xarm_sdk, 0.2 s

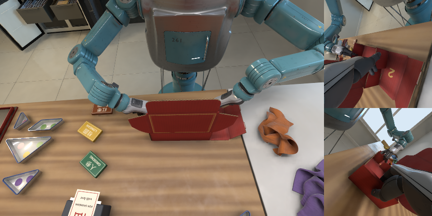R 502 -128 48, 10 19 -98, -8 98 18, 0, tips 16 39 124, 16 61 125, 7 45 60. L 494 146 60, 40 14 -91, 20 95 24, 0, tips 64 -95 80, 23 -80 105, 5 -84 111. Base. Camera 808 -10 633, -52 -11 -84, -10 99 -7
right.set_servo_cartesian([502.0, -127.9, 47.7, 169.4, 6.5, -176.4])
right.set_gripper_position(0)
right.move_thumb(16.0, 38.9, 123.6)
right.move_index(15.5, 61.0, 124.7)
right.move_middle(6.7, 44.9, 59.8)
left.set_servo_cartesian([494.2, 146.3, 59.8, 165.5, 20.4, 163.0])
left.set_gripper_position(0)
left.move_thumb(64.3, -95.5, 80.2)
left.move_index(22.9, -80.3, 105.2)
left.move_middle(4.6, -83.9, 111.0)
base.move(0.0, 0.0, 0.0)

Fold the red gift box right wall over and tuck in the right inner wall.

right.set_servo_cartesian([500.3, -128.7, 22.8, 171.4, 4.7, -175.7])
right.move_thumb(15.9, 43.0, 122.4)
right.move_index(15.8, 58.8, 124.0)
right.move_middle(6.9, 44.8, 64.8)
left.set_servo_cartesian([494.7, 147.7, 53.3, 164.1, 19.5, 162.6])
left.move_thumb(64.0, -95.9, 80.3)
left.move_index(25.0, -83.3, 106.4)
left.move_middle(4.7, -83.4, 111.5)
